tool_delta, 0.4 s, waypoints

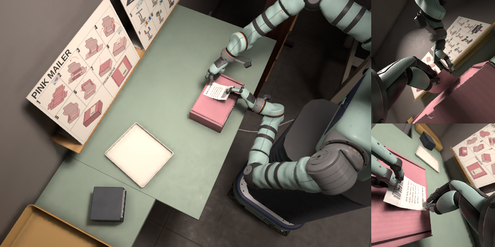R 129 1073 676, -6 100 -4, -89 -7 -46, 2, tips 12 32 104, 18 47 106, 4 47 105. L 192 1073 613, -81 47 36, 42 88 -20, 0, tips 13 -36 103, 18 -43 105, 5 -44 104. Base. Camera 1178, 1 92 40, 100 -1 0

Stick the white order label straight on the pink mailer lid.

R521523515500500500501t500499500i500500500m500501500 L500512504500500500500t503478488i498517491m500508496 B500500500
